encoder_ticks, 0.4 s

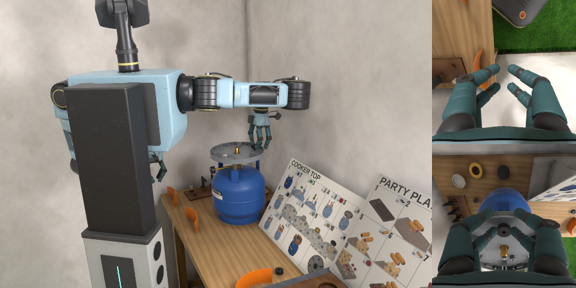R joints 75 71 -82 104 -92 84 -2, 448 -330 996, -3 7 -100, -82 -57 -1, 32, tips 19 -24 131, 19 24 131, -19 18 130, -19 -19 131. L joints 5 6 -26 106 8 -108 -27, 383 116 848, 0 0 -100, -57 82 0, 12, tips 18 14 131, 19 -14 131, -19 -14 131, -19 14 131. Torso joints 786. Base. Camera -959 -549 1466, 91 26 -31, 26 -97 -5
2902,2853,1109,3229,1000,3005,2024,32,19,-24,131,19,24,131,-19,18,130,-19,-19,131,2100,2120,1753,3258,2142,823,1736,12,18,14,131,19,-14,131,-19,-14,131,-19,14,131,786,0,0,2048

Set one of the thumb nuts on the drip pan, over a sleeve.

2896,2851,1107,3227,996,2997,2023,32,19,-25,131,19,24,131,-19,23,130,-19,-24,131,2100,2120,1752,3258,2141,823,1736,12,18,14,131,19,-14,131,-19,-14,131,-19,14,131,786,0,0,2048
